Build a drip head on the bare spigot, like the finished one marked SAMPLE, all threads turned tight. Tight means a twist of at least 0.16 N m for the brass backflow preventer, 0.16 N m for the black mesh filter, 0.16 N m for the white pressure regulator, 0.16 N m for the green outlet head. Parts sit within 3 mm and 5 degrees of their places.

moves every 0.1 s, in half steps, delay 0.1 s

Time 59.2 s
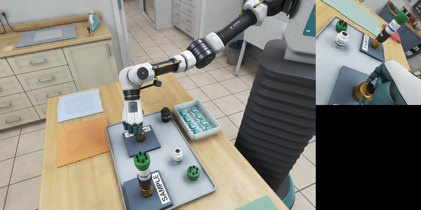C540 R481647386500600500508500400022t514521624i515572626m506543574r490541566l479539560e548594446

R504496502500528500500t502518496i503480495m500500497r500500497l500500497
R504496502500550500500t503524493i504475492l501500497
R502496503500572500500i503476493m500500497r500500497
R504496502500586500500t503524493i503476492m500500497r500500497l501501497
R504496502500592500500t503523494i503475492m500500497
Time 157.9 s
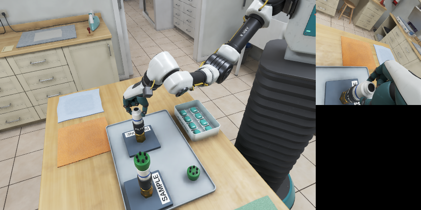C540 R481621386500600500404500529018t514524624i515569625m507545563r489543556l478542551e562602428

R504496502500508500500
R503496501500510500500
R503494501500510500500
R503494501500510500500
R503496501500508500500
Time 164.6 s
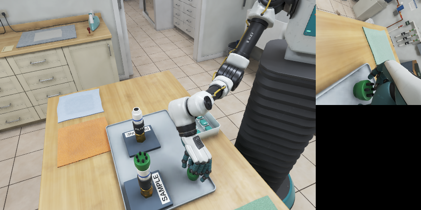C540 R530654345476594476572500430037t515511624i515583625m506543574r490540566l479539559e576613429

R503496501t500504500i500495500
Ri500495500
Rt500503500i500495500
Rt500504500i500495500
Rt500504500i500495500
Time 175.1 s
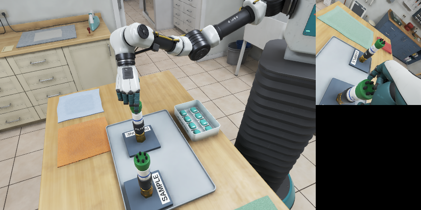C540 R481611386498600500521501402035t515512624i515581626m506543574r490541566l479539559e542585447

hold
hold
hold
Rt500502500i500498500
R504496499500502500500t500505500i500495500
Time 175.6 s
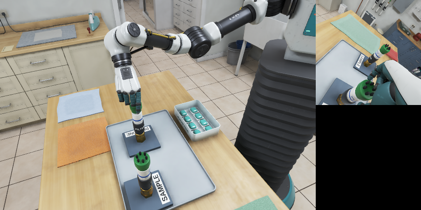C540 R481611386500600500531500405035t515512624i515581626m506543574r490541566l479539559e541579442

R504496499500504500500
R503496501500508500500t500504500i500495500
R504496502500516500500t500504500i500494500
R504496502500528500500t500504500i500494500
R504496502500554500500t500499500i500498500
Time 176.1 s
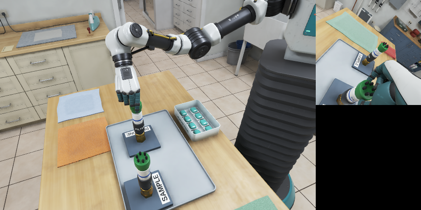C540 R481611386500600500523500403026t515518625i515574626m506543574r490541566l479539559e541581443

R502496503500578500500t501507499i501493499m500500499r500500499
R504496502498596501500t502514498i502486497m500500497r500500497l500500498
R504496502498604501500t502519496i502480495l501500497
R503496501500610500500t501517496m500500497r500500497
R503496501500616500500t501518496i502479495m500500497r500500497l501501497
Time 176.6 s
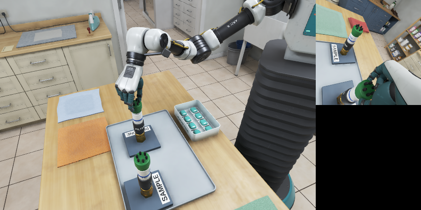C540 R481611386500600500454500411023t515520624i515573626m506543571r490540563l479539557e546593456

R503496501500618500500m500500497
R503496501501622502500m500500497r500500497l500500498
R503496501501624502500m500500497r500501497l500500498
R504496502501626502500
R504496502502624499500m500500497r500501497l500501498
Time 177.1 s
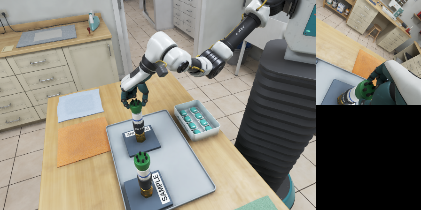C540 R481611386500600499400500493023t514520624i515573626m507544567r490541559l479540554e557602438

R504496502502620499500
R504496502503610501500
R504494502503592501500m500501498r500501499l500501499
R504494502501576502500
R504494502500566500500
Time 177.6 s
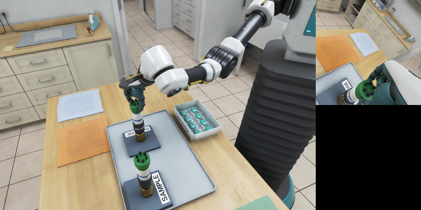C540 R481611386500600500433500574023t514520624i515572626m507544563r490542557l478541551e560588416

R506496501500546500500
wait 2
R504494502
hold
Rt501511498i501489498
R504494502500496500500t500501500i500499500
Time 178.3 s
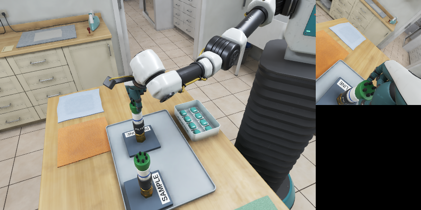C540 R481611386500600500454500589024t514520624i515572626m507545563r490542557l478541551e558576410

R504494502500490500500t500498500i500502500
R504496502500478500500t500496500i500504500
R504496502498458501500t499496500i500504500
R504498502500434500500t500496500
R504498502500418500500t500499500i500502500m500499505r500500503l500499503
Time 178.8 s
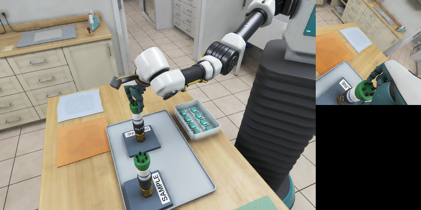C540 R481611386500600500437500578030t514515624i515577626m507545563r490542557l478541551e559583413

R503496501500402500500m500499506r500499504
R503496501500390500500m500501507r500497505l501498504
R503496501500378500500m500500506r500499505l501499504
R503496501500374500500m500500505r500499505l500500503
R503494501498374501500r500501503l500500503
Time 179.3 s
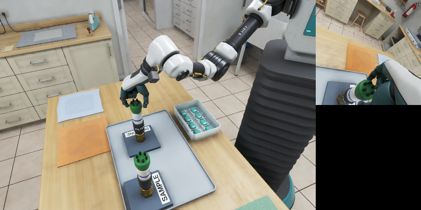C540 R481611386500600501401500489031t514515624i515578626m507544572r490540564l479539557e558602436

R503496501498374501500m500500502r500500502
R503496501499378498500
R504494499499384498500l500500501
R503494498499390498500
R502494499499396498500
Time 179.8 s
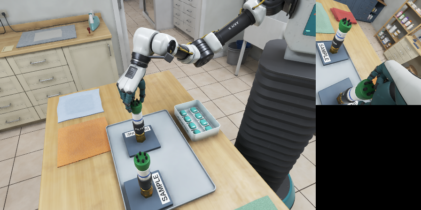C540 R482611386499600501449501414031t514515624i515578626m507544574r490540566l478539559e548597454

R500496500499400498500
R501494502499410498500
R503496501499416498500
R504494499500440500500
R507494500498470501500
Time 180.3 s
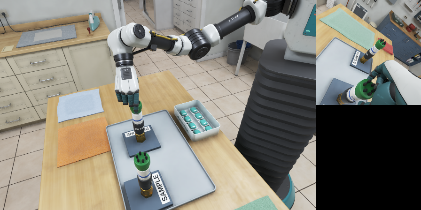C540 R481611386500600500524500403031t514515624i515578626m507544574r490540566l478539559e542583445

hold
R505496504500500500500
hold
hold
Rt500505500i500494500
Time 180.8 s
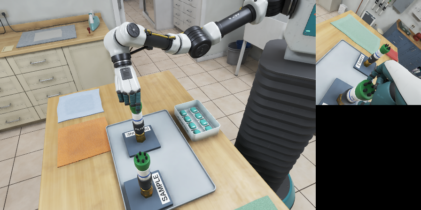C540 R481611386500600500531500405031t514515624i515578626m507544574r490540566l478539559e541579441

R504496499500502500500
R503496501500504500500t500505500i500494500
R504496502500508500500t501500500i501498500
R504496502501516502500t501507499i501491498m500500499r500500499
R504496502501528502500t502515497i502484496m500500497r500500497l501500497
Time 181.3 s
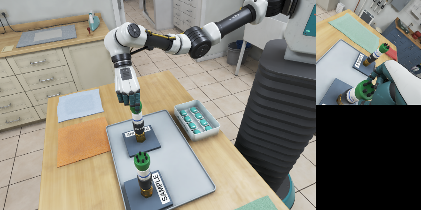C540 R481611386500600500527500404026t515518625i515574626m507544574r490540566l478539559e541579442

R502496503500554500500t502520496i502480495
R502496503498578501500i502482496m500500497r500500497
R504496502498596501500t502519496i502481495m500500497r500500497l501501498
R506494501498604501500m500500497l501501498
R504496499500610500500m500500497r500500497l500500498
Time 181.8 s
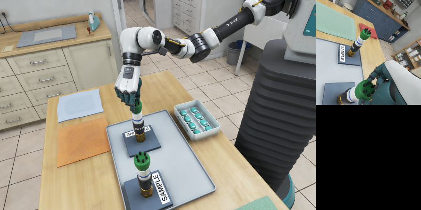C540 R481611386500600500470500404023t515520624i515572625m507544570r490540561l479540556e544591454

R503496501500616500500m500500497r500500497l500500498
R503496501500620500500
R503496501500622500500m500500497r500501498l500501498
R504496499500622500500
R503496501501624502500
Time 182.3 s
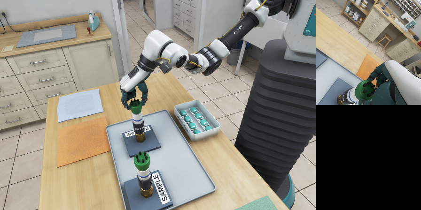C540 R481611386500600499404500472024t514519624i515572625m507544565r491541558l479541553e555602444

R504496499503624501500m500501498r499501499l500501499
R504496499502622499500
R504494499502610499500
R506494501502594499500t503519496r500501499l500500499
R506494501502578499500
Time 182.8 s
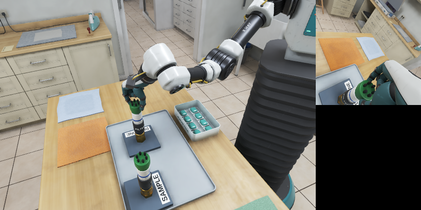C540 R481611386500600499424500565024t514519624i515572625m507545563r490542557l478542551e560592419

R506494501500568500500
R504494499500542500500
R506494501500518500500
hold
hold
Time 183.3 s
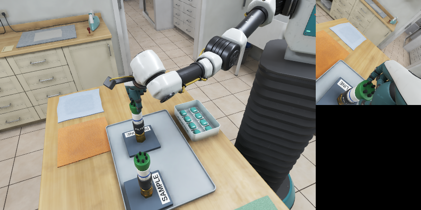C540 R481611386500600500454500589024t514519624i515572625m507545563r490542556l478542551e558577410

R503494501
hold
hold
hold
R503494501500498500500t502510498i501490498
R503494501500494500500t500499500i500499500
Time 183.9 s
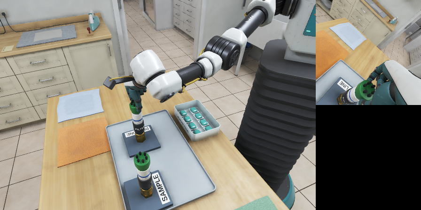C540 R481611386500600500454500589024t514519624i515572625m507545563r490542556l478542551e558576410

R504494502500482500500t500498500i500502500
R506494501500468500500t500496500i500504500
R504496502500444500500
R504498502500424500500
R504498502500408500500i500501500m500500502r500499502l500499501
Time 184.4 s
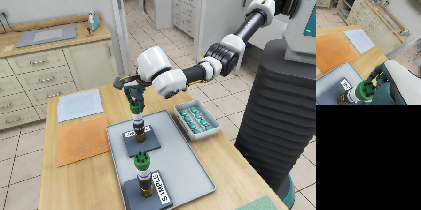C540 R481611386500600500431500572030t514515624i515577625m507545563r490542556l478542551e560585414

R504498502500394500500t501500500m500499506r500497503
R501496502500382500500r500499506l501498505
R501496502500376500500i500501500m500500506r500499504l501499504
R503494501500374500500m500500506r500500503
R504496499500374500500r500500502l501499503
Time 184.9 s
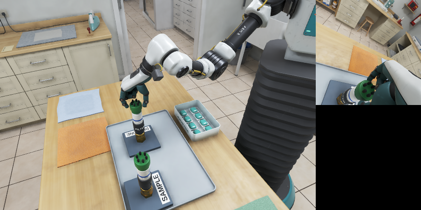C540 R481611386500600501403500475031t515515624i515578625m507544571r490540562l479540555e556602440

R504496499497380499500r500500502
R504496499497384499500r500500502l500499503
R503494501499386498500r500500502l500500502
R503494501499392498500r500500502
R502494499499398498500r500500502
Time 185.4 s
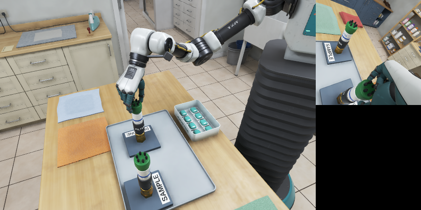C540 R481611386499600501459501409031t515515624i515578625m507544574r490540565l479539559e547596455

R502496499499406498500l500500501
R502494499499412498500
R504494499500430500500
R507494500498460501500
R507496503500484500500
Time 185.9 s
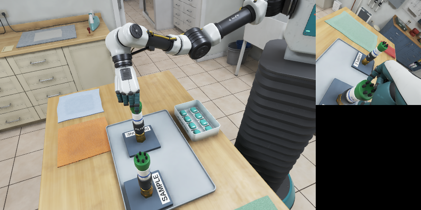C540 R481611385500600500528500404031t515515624i515578625m507544574r490540566l479539560e541581443

R503496505500498500500
hold
R504496502t500504500i500496500
Rt500505500i500495500
R506496501500502500500i500495500
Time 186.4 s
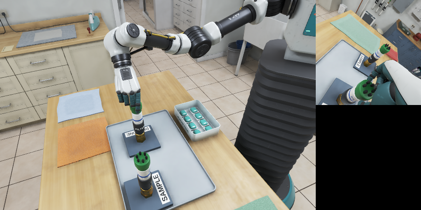C540 R481611386500600500531500405028t515517624i515576625m507544574r490540566l479539560e541579441

R503496501500504500500t500504500i500498500
R504496502500506500500i501495499
R504496502500514500500t501511498i502488498m500500498r500500497l501501498
R504496502500524500500t502518496i503482496m500500497
R504496502501548502500t502518496i502482496m500500497r500500497l501500497
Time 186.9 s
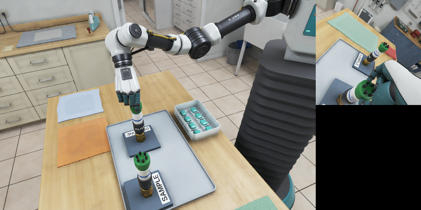C540 R481611386500600500522500402024t514520624i516573625m507544572r490540564l479539558e541582444

R504496502501574502500t502519496i501481496m500500497r500500497l500500497
R504496502498594501500m500500497r500500497
R504496502498604501500t503518496m500500497r500500497l500500498
R503496501500610500500m500500497r500500497l501501498
R502496499500614500500
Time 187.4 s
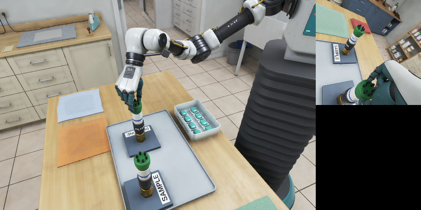C540 R481611386499600500457500410023t515521624i514573625m507544568r490540560l479539555e545593456

R503496501500618500500t501518496m500500497r500501497l500501498
R503496501500620500500
R503496501500624500500
R503498501500626500500m500501498r499501499l500501498
R503496501503626501500
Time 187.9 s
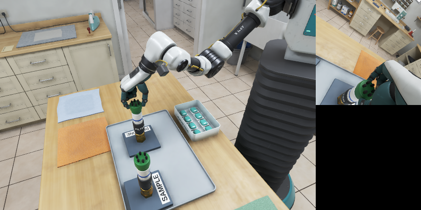C540 R481611386500600499400500498024t515520624i514573625m507544564r490541557l479541552e558602435

R504496499503622501500
R504496499502614499500r500502499
R504496502502598499500
R504496502502582499500
R504496502500570500500
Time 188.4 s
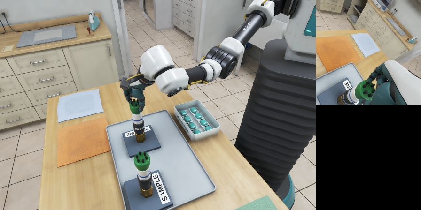C540 R481612386500600500436500577024t514520624i514572625m507545563r490543556l478542551e560585414

R506494501500548500500
R504496502500524500500
R504496502
hold
hold
hold
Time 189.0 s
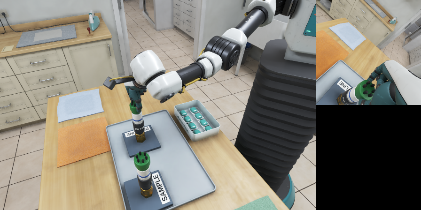C540 R481611386500600500454500589024t514520624i514573625m507545563r490543556l478542551e558576410

R503496501500498500500t501512498i502489498
R503496501500494500500t500502500i500498500
R503496501500482500500t500498500i500502500
R504496502500466500500t500496500i500504500
R504496502500444500500t500496500i500504500
R504496502500424500500
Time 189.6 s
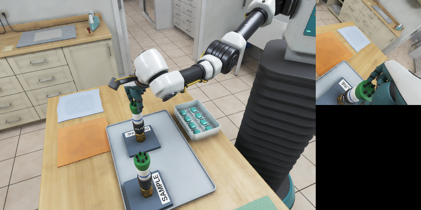C540 R481611386500600500441500581029t515517624i514576625m507545563r490543556l478542551e559581412

R504496502500408500500t500499500i500502500m500499503r500498502l500499501
R504496502500394500500m500500506r500497504l500499503
R503496501500380500500i501500500m500500506r500498506l501498506
R503496501500374500500m500500506r500499504l500500504
R503496501500372500500m500499505l500500502
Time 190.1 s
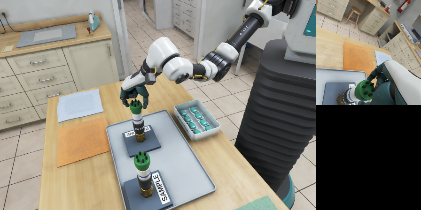C540 R481612386500600501400500507031t515515624i515578626m507545569r490540561l479540555e560600429

R503496501499374498500m500499504r500500502l500500502
R503494498499378498500
R503494498497384499500r500500502
R504494499497388499500m499500501r500500502l500500502
R503496501499392498500r500500502
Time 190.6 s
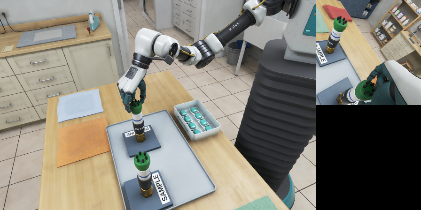C540 R482612386499600501443500418031t514515624i515578626m507543573r490540564l478540558e549598453

R501494502499398498500m500500501r500500502
R502494499499428498500
R503494501497466499500l501499501
R504496499
hold
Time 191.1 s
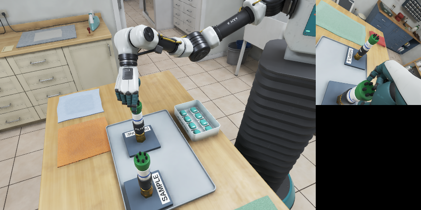C540 R481612385500600500499500400031t514515624i515578626m506543574r490540566l479539560e543588451

hold
R504496502t501505500i500495500
R504496502500502500500
R502496503500504500500t500505500i500495500
R501496502500508500500t500500499i500499500
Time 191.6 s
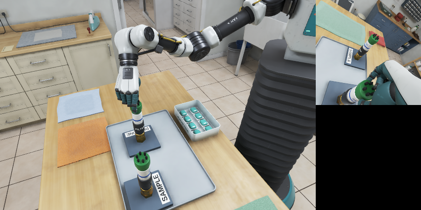C540 R481611386500600500498500400026t515518624i515575626m506543574r490540566l479539560e543588451

R503496501500516500500t500506499i501492499m500500499r500500499l500500499
R504496502500528500500t501513498i502485497m500500497r500500497l500500497
R504496502501556502500t501519496i502480495l501500497
R504496502501584502500t502518496m500500497r500500497
R503496501500606500500t503519496i502480495m500500497r500500497l501501497
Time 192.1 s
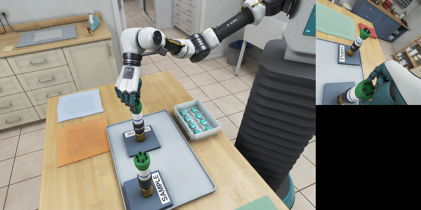C540 R481611386500600500470500404023t514520624i516573625m506543572r490540563l479539557e544591455

R503496501500616500500m500500497
R503496501500622500500m500500497r500500497
R503496501501622502500m500500497r500500497l500500498
R503496501501622502500
R503496501500626500500t502519496m500500497r500501497l500500498
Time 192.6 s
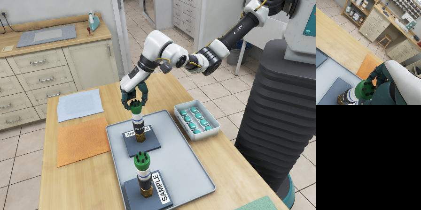C540 R481612386500600500404500471023t515520624i516573625m507544567r490540559l479540554e555602444

R503496501500626500500
R503496501503620501500
R504496502503608501500i501482496m500501498r499501499l500501499
R504494502503590501500
R504494502500576500500
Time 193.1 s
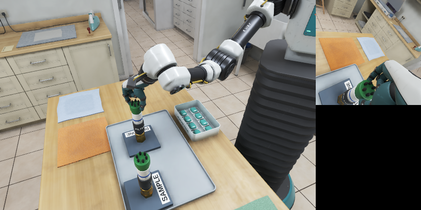C540 R481612386500600500427500569024t515520624i515573625m507544564r490541557l479541552e560589416

R504494502500566500500m500501499r500502499l500501499
R504496502500544500500
hold
hold
hold
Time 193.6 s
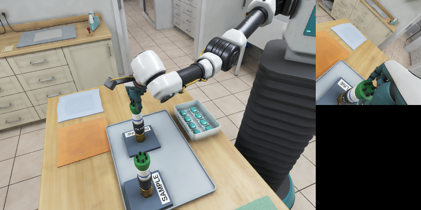C540 R481612386500600500453500588024t515520624i514573625m507545563r490543556l478542551e558578410

R504494502500498500500t501510498i501490498
R504494502500494500500t499500500i500499500
R504496502500482500500t500498500i500502500
R504496502500466500500t500496500i500504500
R503496501500442500500i500504500
R503496501500422500500
